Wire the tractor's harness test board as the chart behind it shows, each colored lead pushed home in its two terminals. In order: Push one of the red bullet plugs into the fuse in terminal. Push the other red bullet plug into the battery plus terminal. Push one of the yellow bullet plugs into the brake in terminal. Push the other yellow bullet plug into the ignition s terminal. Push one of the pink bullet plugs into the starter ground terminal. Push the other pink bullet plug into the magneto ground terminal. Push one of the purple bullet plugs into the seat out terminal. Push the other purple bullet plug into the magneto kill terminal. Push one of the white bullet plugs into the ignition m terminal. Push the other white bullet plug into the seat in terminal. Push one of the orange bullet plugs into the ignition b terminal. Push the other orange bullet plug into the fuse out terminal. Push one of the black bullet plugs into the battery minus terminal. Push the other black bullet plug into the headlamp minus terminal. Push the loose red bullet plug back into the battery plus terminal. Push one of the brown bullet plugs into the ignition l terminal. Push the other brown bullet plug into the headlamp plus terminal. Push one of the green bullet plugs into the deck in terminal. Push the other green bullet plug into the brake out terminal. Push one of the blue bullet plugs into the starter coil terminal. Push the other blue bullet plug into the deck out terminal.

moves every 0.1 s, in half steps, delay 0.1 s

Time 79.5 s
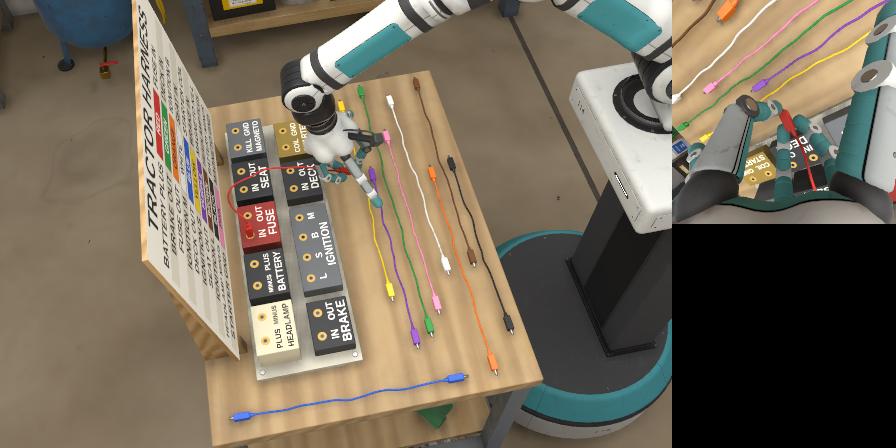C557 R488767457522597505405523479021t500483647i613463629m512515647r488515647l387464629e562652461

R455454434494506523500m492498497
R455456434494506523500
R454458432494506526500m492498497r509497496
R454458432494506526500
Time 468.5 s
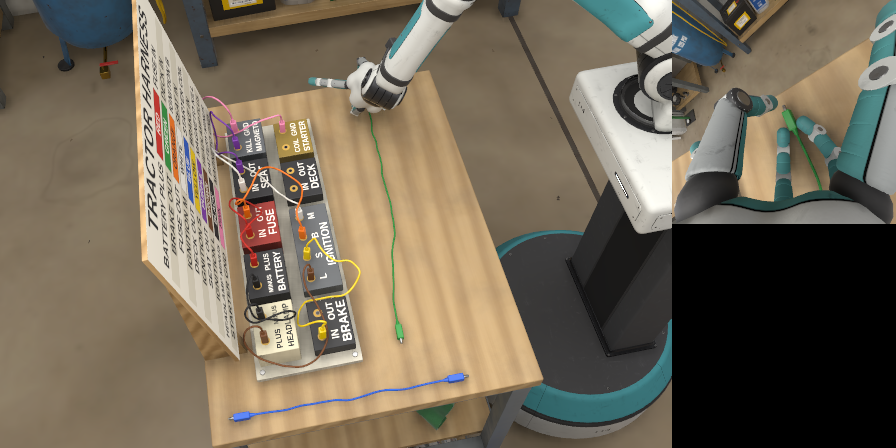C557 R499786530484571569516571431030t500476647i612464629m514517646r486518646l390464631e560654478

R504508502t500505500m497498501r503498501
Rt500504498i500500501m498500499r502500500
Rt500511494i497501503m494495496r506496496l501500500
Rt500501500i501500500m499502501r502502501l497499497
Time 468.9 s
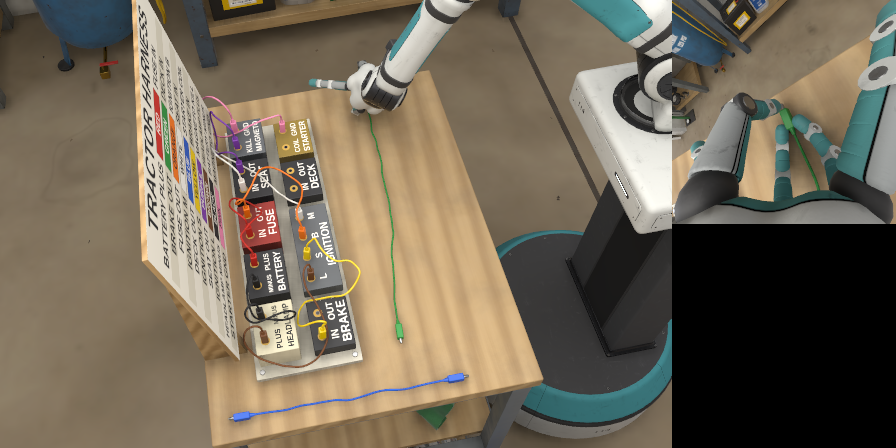C557 R499787530484571569516571431017t500485643i612464630m512512645r487513644l391465633e560655479

Rt500498502m499503502r502503502
Rm499505502r502505503l496499496
Rm498505502l496499496
Rr503505502
Rm498505502r503505502l498499498
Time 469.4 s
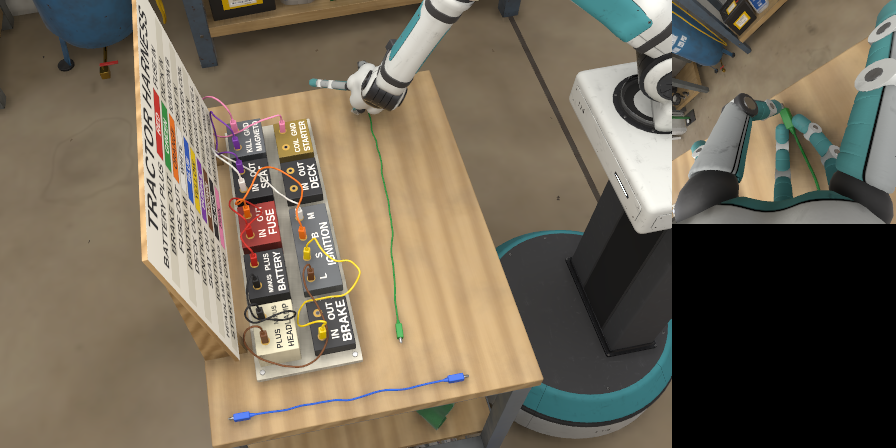C557 R499787530484571569516571431021t500481647i613464629m512514647r488514647l391464632e560655479

Rm498506502r503505502
Rr503506501l497499498
Rm497506501r503506501l496499496
Rm497507501l497499497
Rr504507501
hold
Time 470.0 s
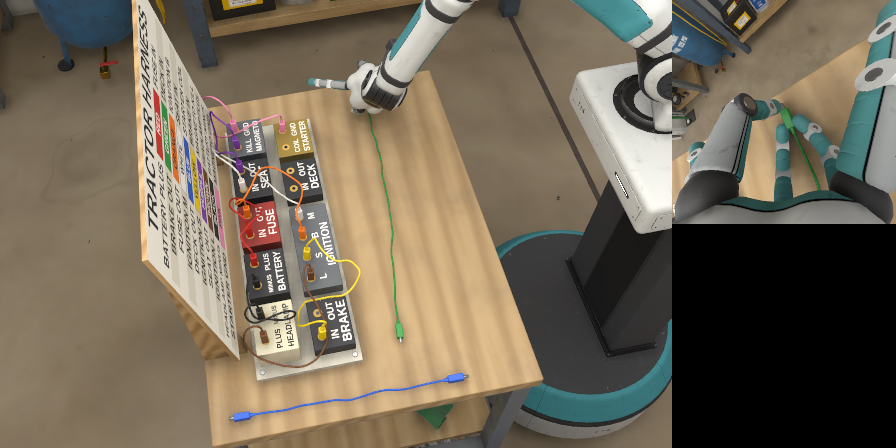C557 R499787530484571569516571431022t500481647i613464629m513514646r488514646l387463629e560655479

Rt500502500m497504501r503504501
R503500501t500504498i499500501m496499499r504499499l501500501
R503496501t500508496i496501504m494495497r506495497l505502504
R503488501t500500501i499500500m498500500r502500500l500501500
R501478502t500498502i501500499m497501500l499500499
R503472501i502499498r503502500
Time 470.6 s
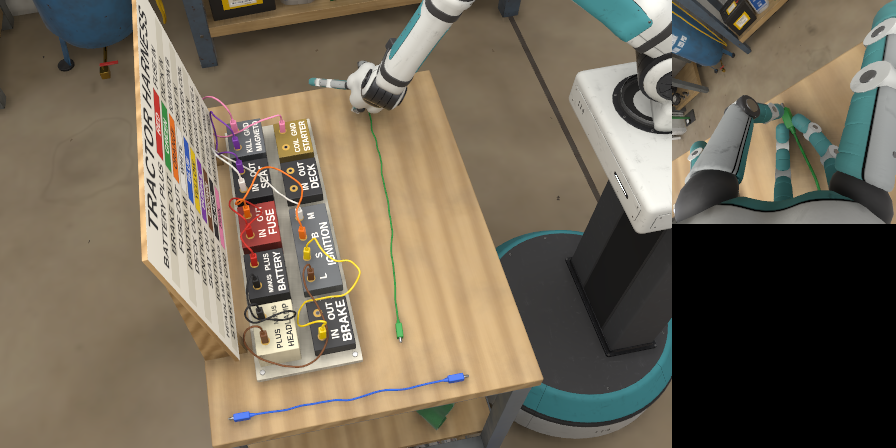C557 R499785530484571569516571431018t500485645i610464631m513513647r488513647l390464631e561653478

R503468501m496501500
R501468502t500499500
R501470502m496500499r504500499
R503476501m495500499r505500499
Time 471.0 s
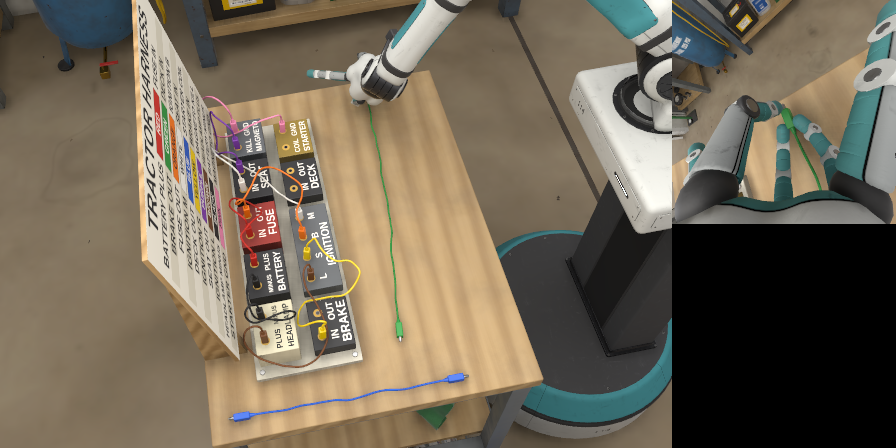C557 R499779530484571569516571431022t500483647i613463629m512515648r488515647l388464629e565649478

R502482499m495499498
R502490499r505499499
R501494502m494499498r506499499
Rm494499498r506498498
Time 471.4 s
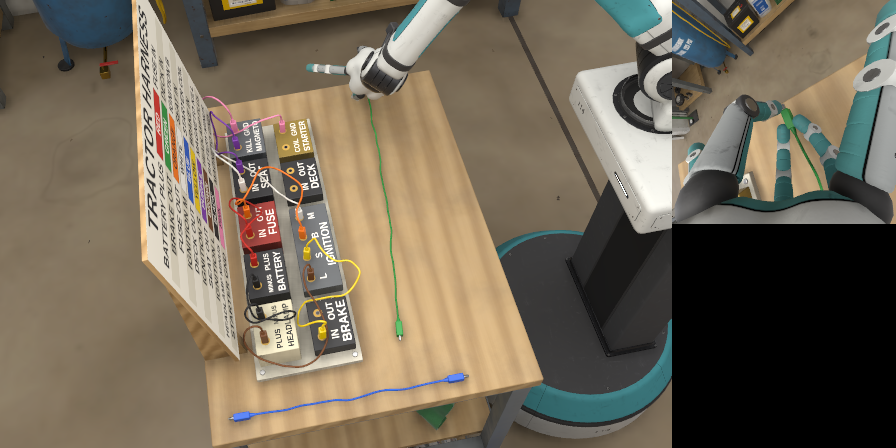C557 R499776530484571569516571431022t500482647i613463629m512515647r488515648l387464629e566647478

hold
Rr507498497
Rm493498497
R502496499498500501500
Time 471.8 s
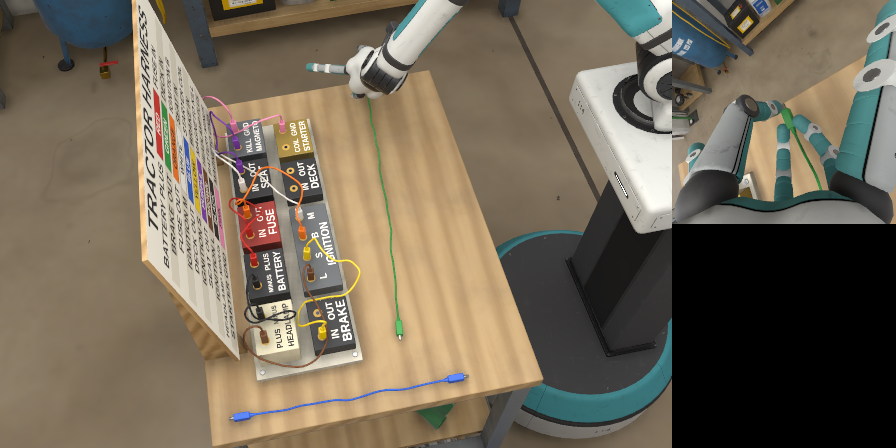C557 R499776530484571569516571431021t500482647i613463629m512515647r488515647l387464629e566647478

R496484491492506498500r507498497
R491468480485514496500m492499497
R480462463479520497500m492499497r508498497
R474464450474524498500
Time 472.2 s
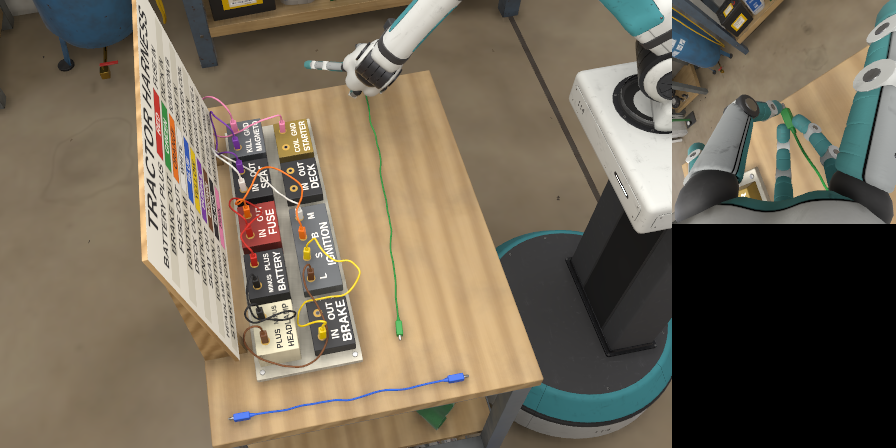C557 R498771527490576564512565425020t500482647i613463629m512514647r488514647l387464629e569645476

R472468444472524497500m492499497
R471470442473524499500m491499497
R471472442473526499500r509499497
R470476441471526500500
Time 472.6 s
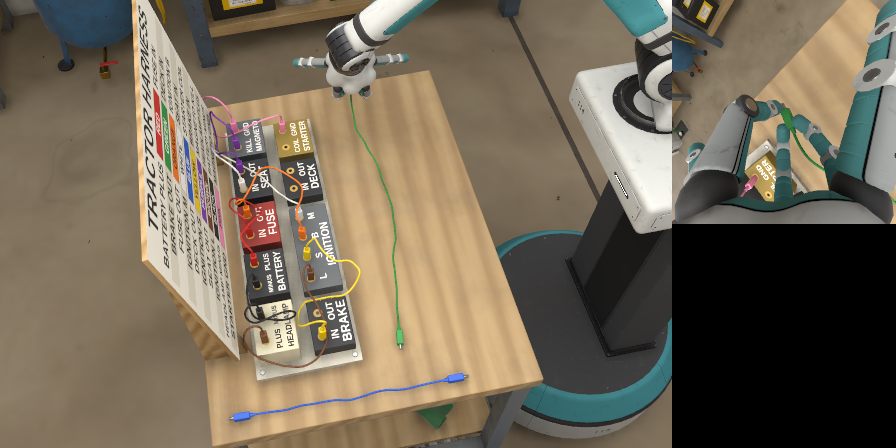C557 R490764512503589546495546411020t500482647i613463629m512514647r488514647l387464629e568645474

R471476442471524503500
R472476444472524505500m490499498
R474476443473526506500
R472478441473526506500m490499497r510499497
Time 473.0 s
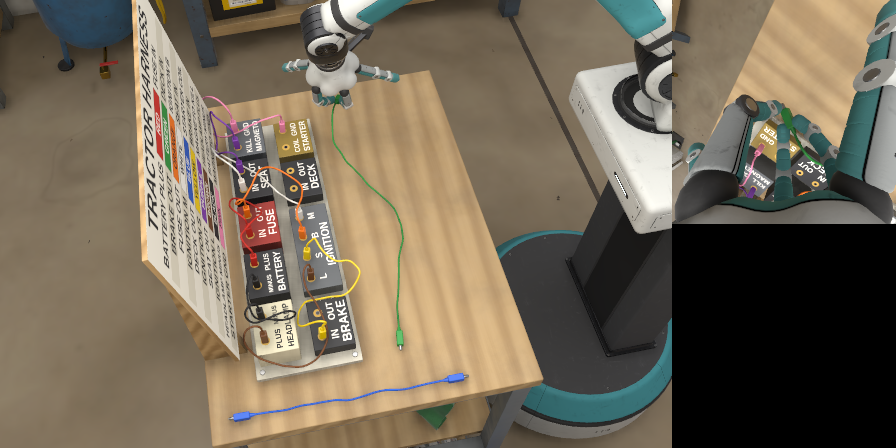C557 R484760500506596528479529407021t500482647i613463629m512514647r488514647l387464629e567646474

R471480442474524508500
R471480442475524510500m489499496r510499496
R474480443473526511500
R474482443475526512500r511498496
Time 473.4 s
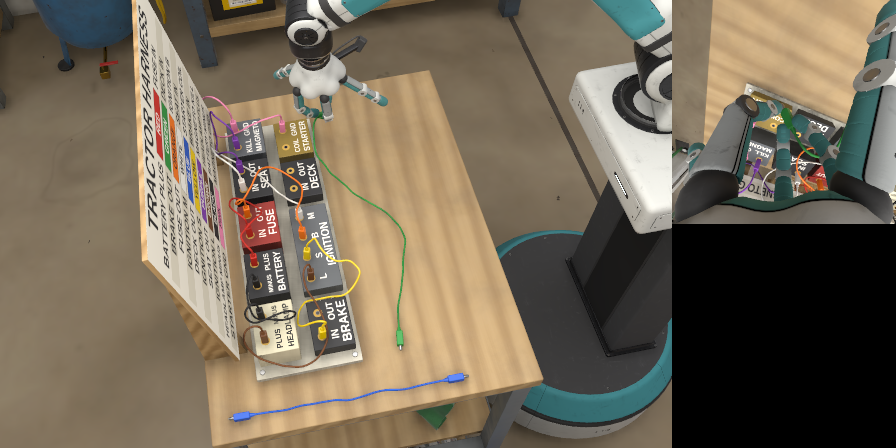C557 R477756486504600508460509409020t500482647i613463629m511514647r488514647l387464629e566647473

R472482441476524514500
R472484441476524514500m489499496
R472486441476526514500r512498496
R472490441477526516500
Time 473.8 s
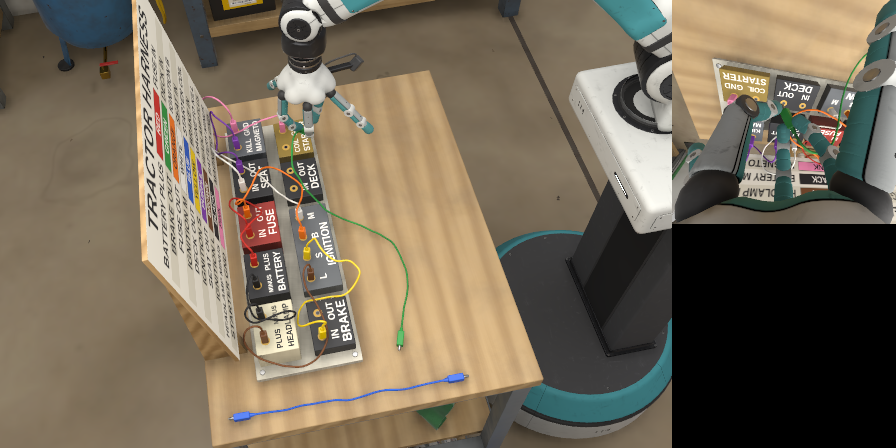C557 R471753472493599490443488418020t500482647i613463629m511514647r488514647l387464629e567646472

R475500442479524519500m488499496
R476512446479524519500
R485536467479524519500
R496560491480524521500r513499496
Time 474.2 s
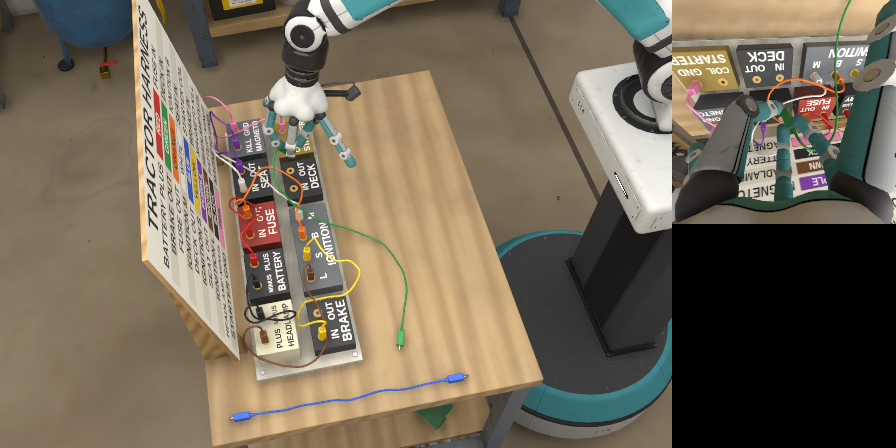C557 R464756459475594476431466436020t500482647i613463629m511514647r488514647l387464629e567645470

R502568503483524521500m488499495
R503566505486524522500
R505554504488520518500m487499495
R507538503492514513500r513498495
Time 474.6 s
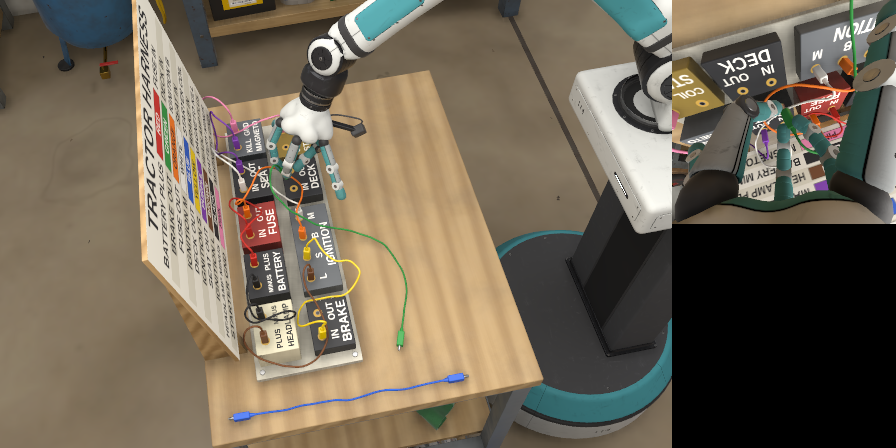C557 R463768459459587472428450452021t500482647i613463629m512514647r489515647l387464629e566647472

R509522506496508508500
R514512510
R515504512m486498495r514498495
R515500512
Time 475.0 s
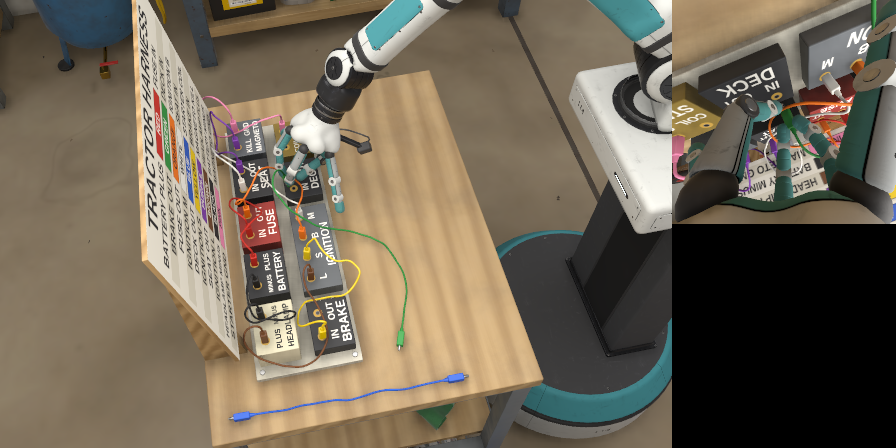C557 R465773460454584472428446457020t500482647i613463629m512515647r489515647l387464629e566647472

R510498508
hold
R503500501m485498495
hold
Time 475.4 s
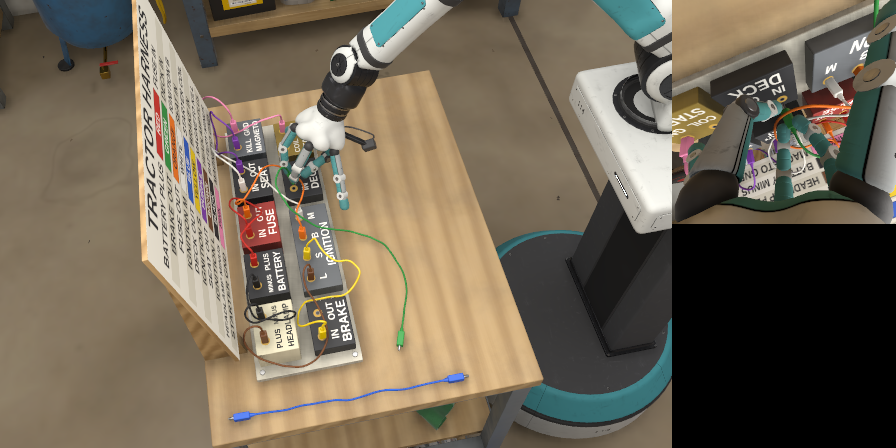C557 R466773461454584472428446457020t500482647i613463629m512515647r489515647l387464629e566647473

hold
R498502497
R494508492r515497495
R496510493m485498494r515497494
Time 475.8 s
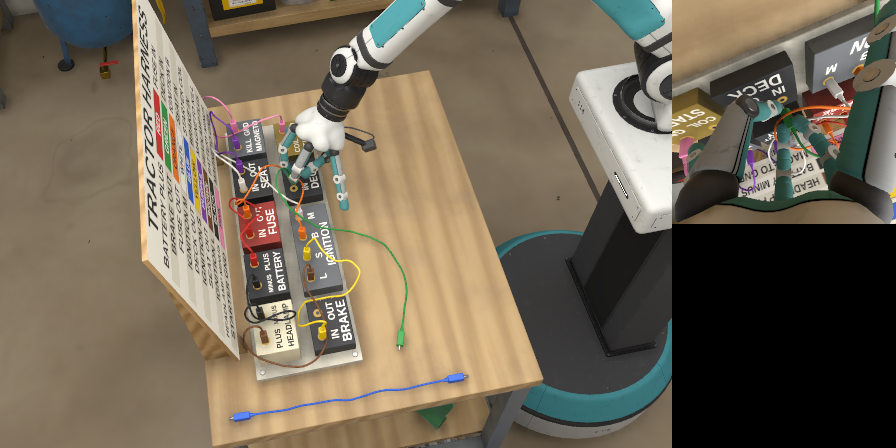C557 R466774461454584472428446457020t500482647i613463629m511514647r489515647l387464629e565648472

R499508498m484498494
R501506502
R503504501
R507504503
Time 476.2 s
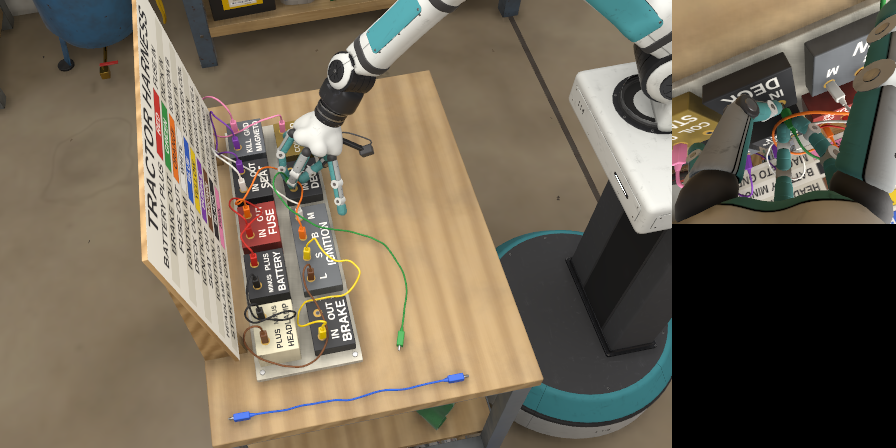C557 R465776460453584472428446457020t500482647i613463629m511515647r489514647l387464629e564649472

R508504504502500499500r516497494
R507502503506500491500m484498494
R504498499509500484500r516497493
R504498499511500481500
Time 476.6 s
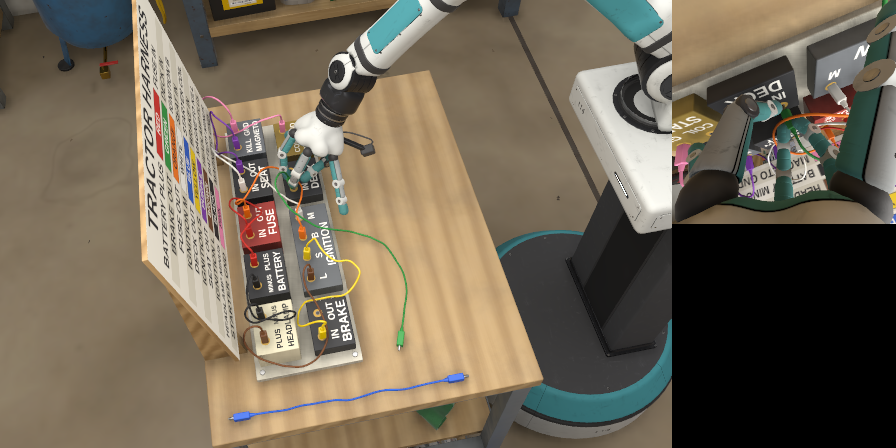C557 R466776460457586474426450455021t500482647i613463629m511515647r489515647l387464629e564649472

R504496499515500476500
R503496501517500472500m484497493
R501496502517500472500r517496493
R503496501517500472500m483497493
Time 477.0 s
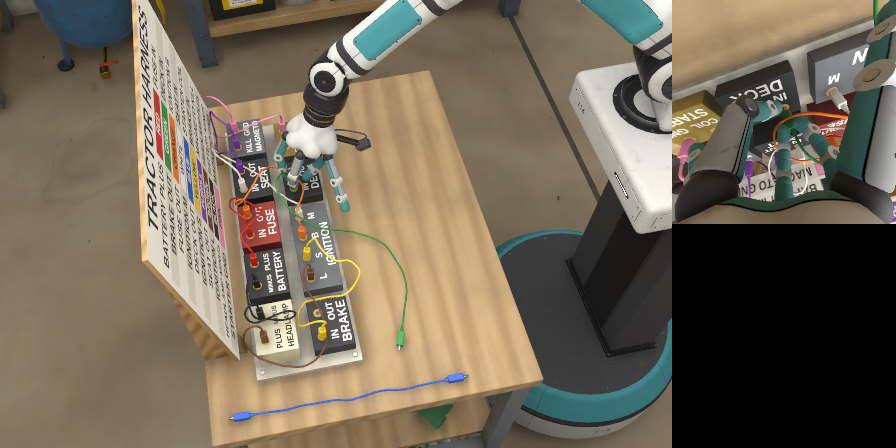C557 R466775461474595484418469451021t500482647i613463629m511515647r489516647l387464629e562652469

R504496502517500472500m483496493r517495493
R504496502515500476500
R503498501509500484500
Rr517495492
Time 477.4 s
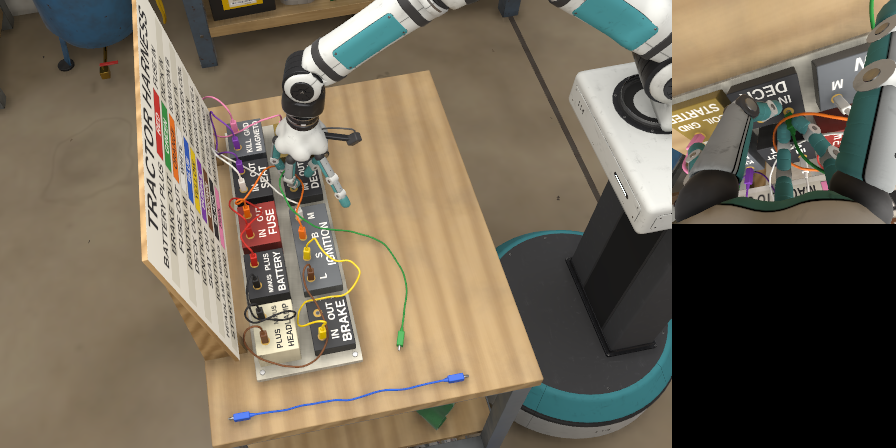C557 R467774461492600495415490449021t500482647i613463629m511515647r489515647l387464629e558656466

Rr518495492
hold
R504500502498502501500r518494492
R507494503497510507500
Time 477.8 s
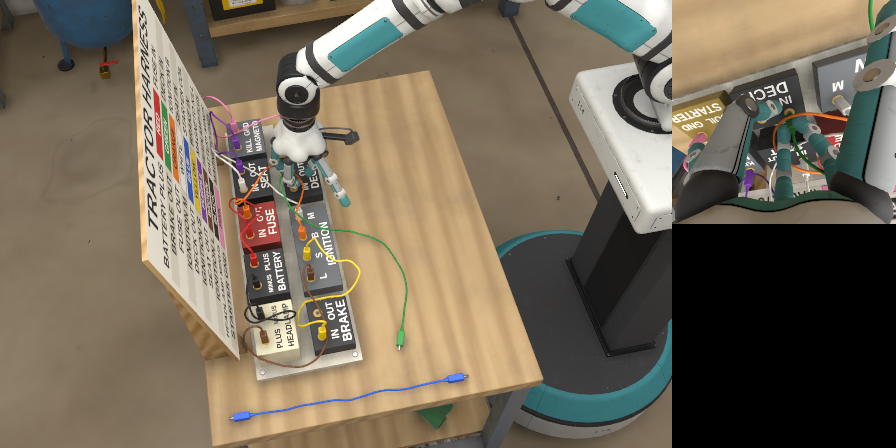C557 R467774461492600495414491450021t500482647i613463629m511515647r489515647l387464629e558656466

R511488502493518512500m483496492
R516488502491524516500r518494491
R518492502492526520500m482496492r518494491
R520498501493528522500
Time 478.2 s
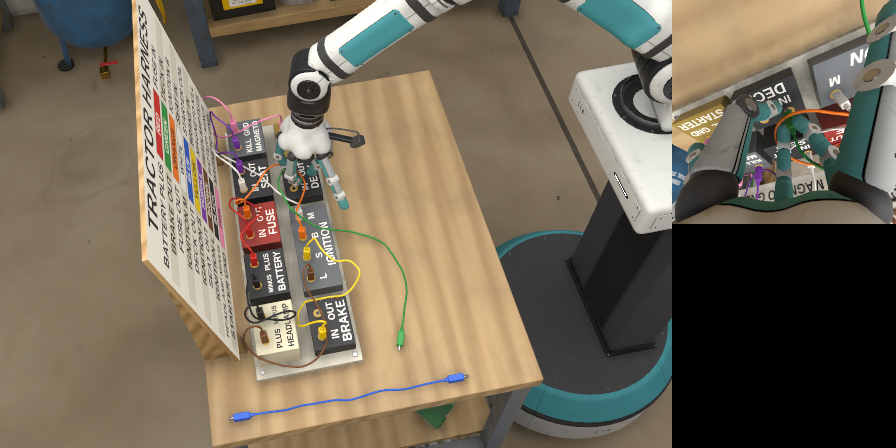C557 R469773461480598493409478465020t500482647i613463629m511514646r489514647l387464629e563649467

R522502500493528519500
R519504499496520515500
R516504502498514511500
R511502502m481497492
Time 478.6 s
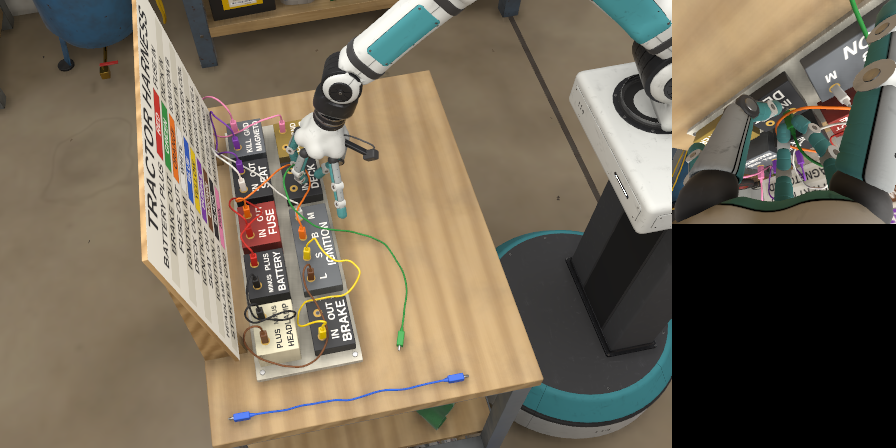C557 R472774461468595493408467480020t500482647i613463629m511514646r489514647l387464629e568645466

R506500501498502501500r518495491
R501500502r519495491
hold
hold
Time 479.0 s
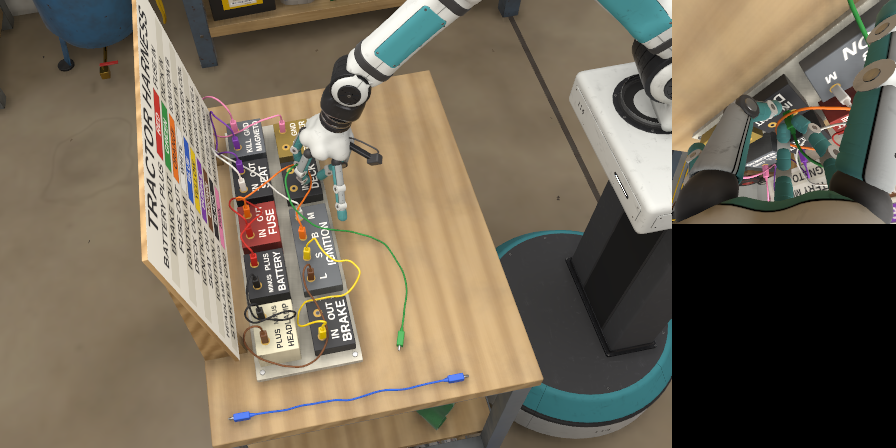C557 R473774461467594493408466482019t500482647i613463629m511514646r489514647l387464629e568645466

hold
R496496501m480498492
R489494498
R485494496
R483496497
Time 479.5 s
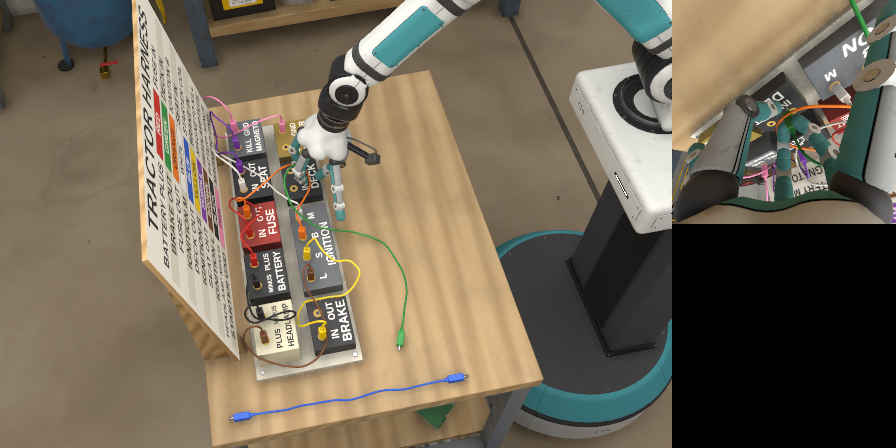C557 R471774461467594493408466482020t500482647i613463629m511514646r489514647l387464629e567646466

R484498498r519496491
R489498498
R493498500
Rm479498492
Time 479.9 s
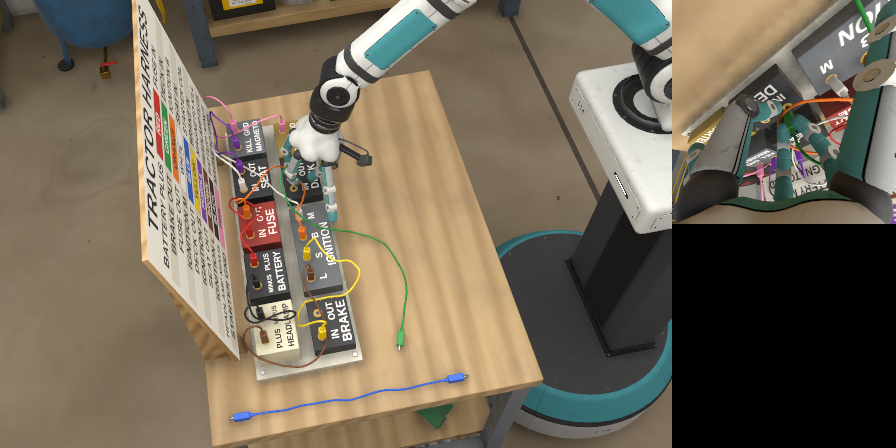C557 R468773460467594493408466482020t500482647i613463629m511514646r489514646l387464629e566647466

R501498502
hold
Rr520496491
hold
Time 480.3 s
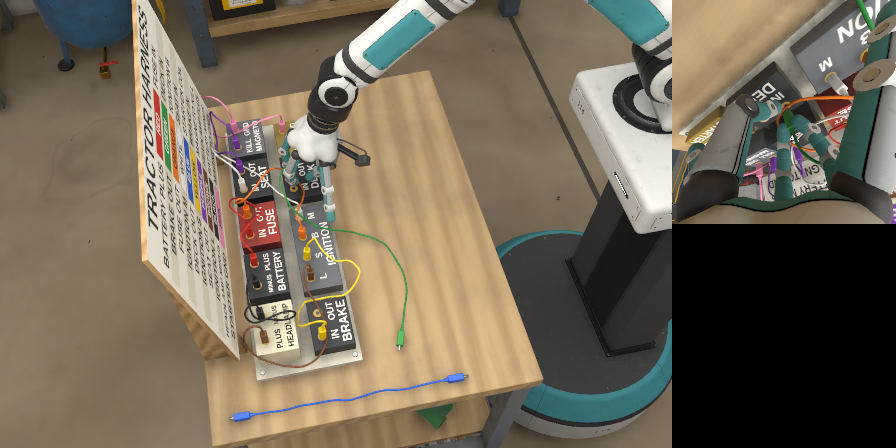C557 R468773460467594493408466482020t500482647i613463629m511514647r489514647l387464629e566647466

hold
R500500500
R500502500
R502506499m478498492
R502508499
R501506502
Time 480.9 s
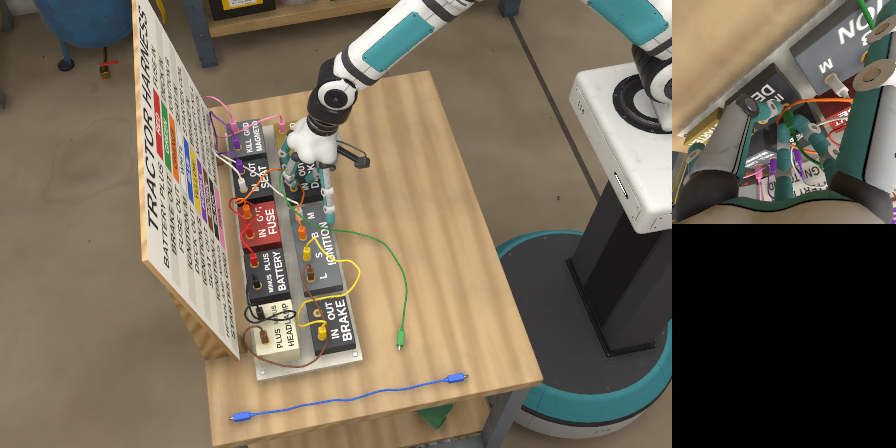C557 R467775459467594493408466482020t500482647i613463629m511514647r489514647l387464629e565648466

R501504502m478499491
hold
R503502501501500497500r521496491
R501502502503500486500
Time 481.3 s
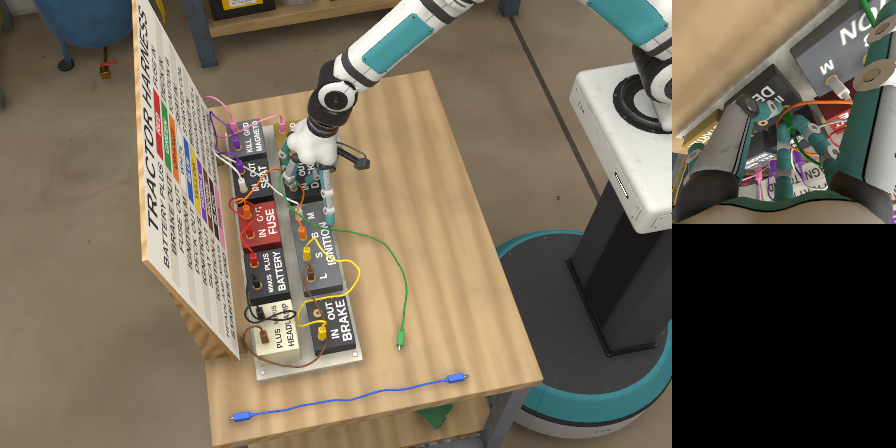C557 R467775460467594494407466482019t500482647i613463629m511514647r489514647l387464629e564648466

R498500501505500472500
R497498499506500467500
R498498501506500467500
R501498502504500478500m478499491
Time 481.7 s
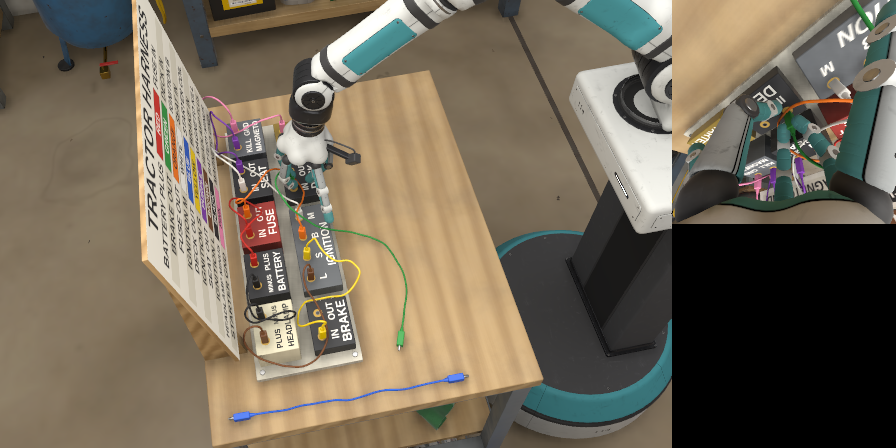C557 R467775460488599498403488481020t500482647i613463629m511514647r489514647l387464629e559655465

hold
hold
R504504502
Rr522495490
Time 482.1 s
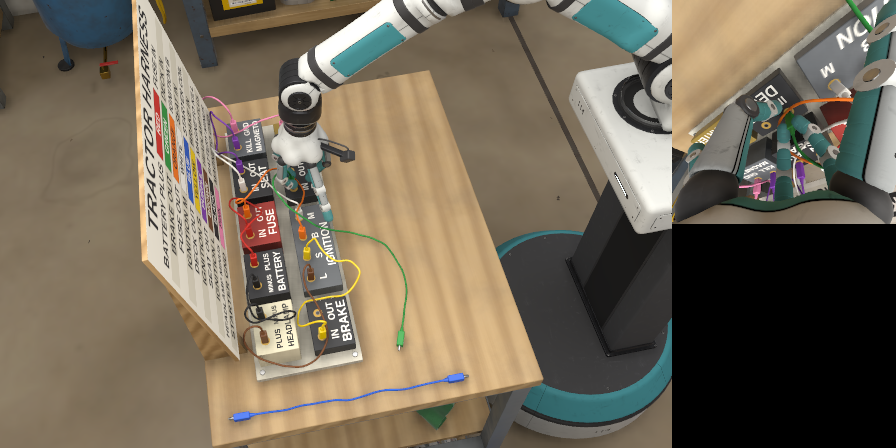C557 R467775460491600498402491481020t500482647i613463629m511515647r489515647l387464629e558656464

R504506502
hold
R507508503
hold
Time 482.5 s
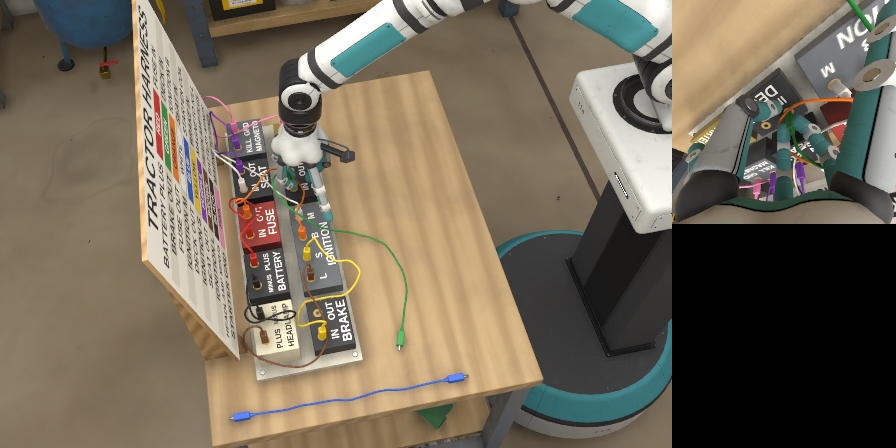C557 R467775460491600498402491481020t500482647i613463629m511515647r489515647l387464629e558656464

R505508504
R504508502
R504510502
Rm477498490r522495489
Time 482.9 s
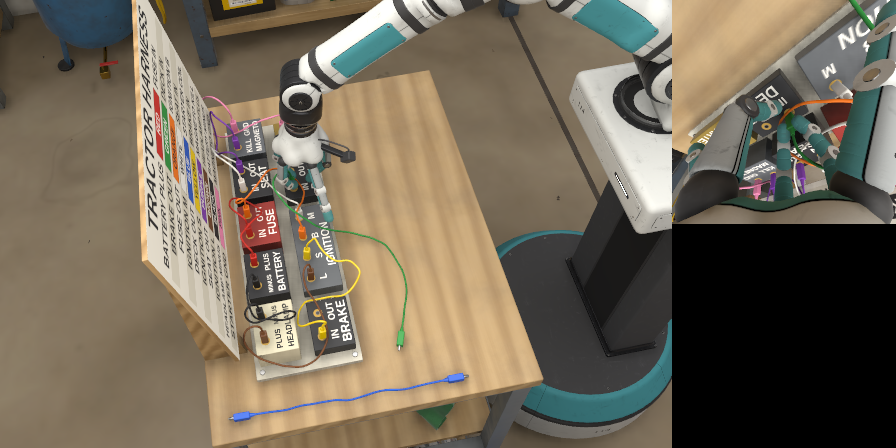C557 R467775460491600498402491481020t500482647i613463629m511515647r489515647l387464629e558656464

hold
hold
R505510504m477498491r523495490
R505512504
R505514504
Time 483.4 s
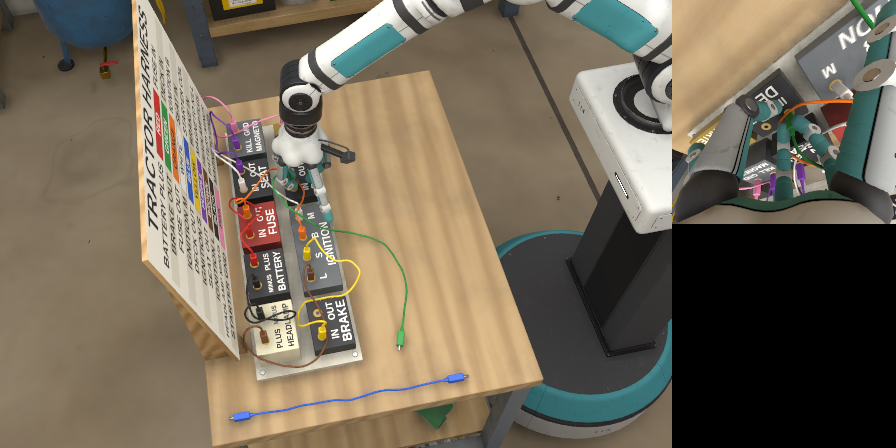C557 R467775460491600498402490481020t500482647i613463629m511514646r489514646l387464629e558657464

R505516504
R507516503
R507518503
hold
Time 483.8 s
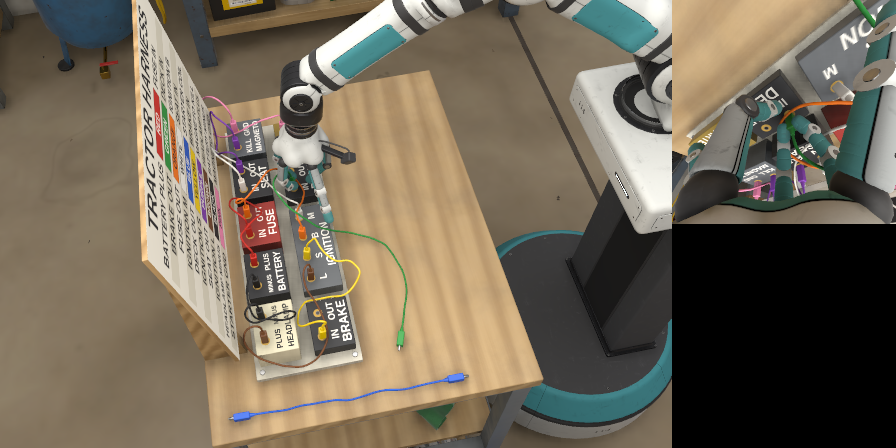C557 R467777460491600498402490481020t500482647i613463629m511514646r489514646l387464629e557657464

R507512503m476498491
hold
Rr523496490
hold
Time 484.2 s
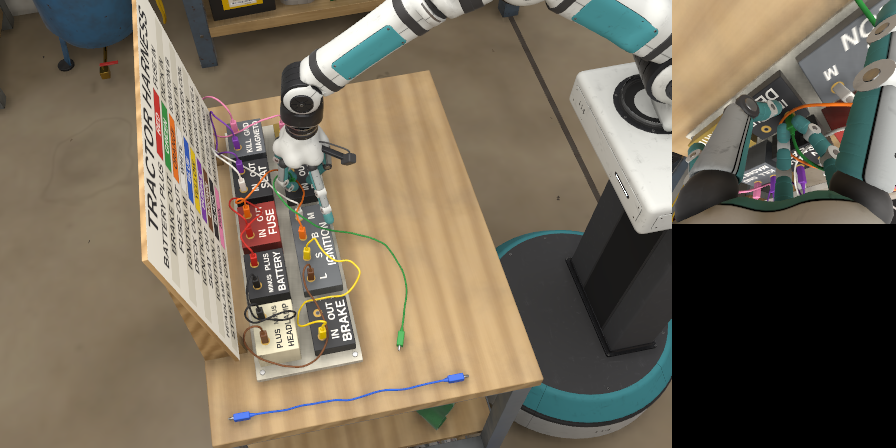C557 R467777460490600498402490481020t500482647i613463629m511514647r489514646l387464629e557657464

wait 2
R505504504
R505496504
R505494504
R504492502m475497490
